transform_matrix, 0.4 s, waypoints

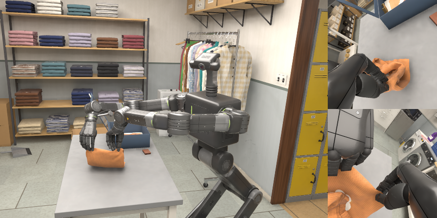R 611 -214 135, 2 9 -100, 49 87 9, 1, tips 14 34 125, 20 51 126, 4 49 127, -13 47 122, -28 49 109. L 491 -153 136, 3 11 -99, -5 99 11, 0, tips 13 -37 126, 19 -52 126, 4 -52 126, -12 -48 122, -27 -49 109. Base. Camera 982 1107 713, -50 -83 -26, -86 51 4
right matrix: -0.874 0.486 0.025 0.611 0.486 0.870 0.086 -0.214 0.020 0.087 -0.996 0.135; gripper: 0.001; thumb: 0.014 0.034 0.125; index: 0.020 0.051 0.126; middle: 0.004 0.049 0.127; ring: -0.013 0.047 0.122; little: -0.028 0.049 0.109
left matrix: -0.998 -0.047 0.033 0.491 -0.043 0.993 0.110 -0.153 -0.038 0.108 -0.993 0.136; gripper: 0.000; thumb: 0.013 -0.037 0.126; index: 0.019 -0.052 0.126; middle: 0.004 -0.052 0.126; ring: -0.012 -0.048 0.122; little: -0.027 -0.049 0.109
base: 0.000 0.000 0.000

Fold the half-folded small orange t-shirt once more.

right matrix: -0.896 0.443 0.033 0.597 0.443 0.888 0.119 -0.228 0.024 0.121 -0.992 0.181; gripper: 0.000; thumb: 0.018 0.067 0.111; index: 0.019 0.033 0.118; middle: 0.005 0.039 0.121
left matrix: -0.996 -0.077 0.038 0.475 -0.071 0.987 0.143 -0.172 -0.048 0.140 -0.989 0.182; thumb: 0.018 -0.070 0.110; index: 0.020 -0.033 0.118; middle: 0.005 -0.043 0.121; ring: -0.012 -0.047 0.122
